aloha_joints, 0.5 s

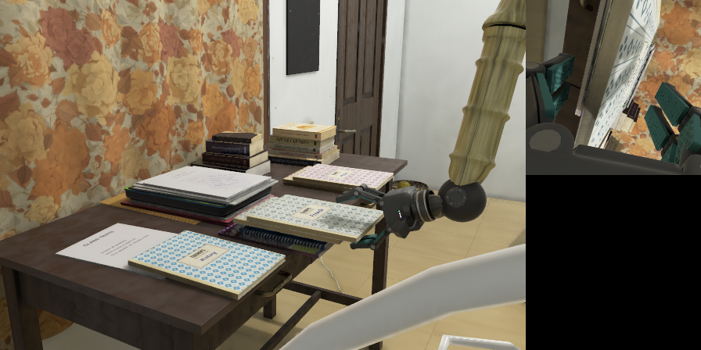R joints 128 8 10 111 40 64 68, 855 -311 49, 78 -52 -34, 29 -19 94, 92. Torso joints 503. Base. Camera 1115 668 426, -7 -96 -27, -100 8 -1
[2.226, 0.143, 0.174, 1.944, 0.705, 1.120, 1.182, 0.82, 0.503, 0.000, 0.000, 0.000]

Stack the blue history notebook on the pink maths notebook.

[2.165, 0.051, 0.289, 1.708, 0.972, 0.969, 0.950, 0.82, 0.503, 0.000, 0.000, 0.000]
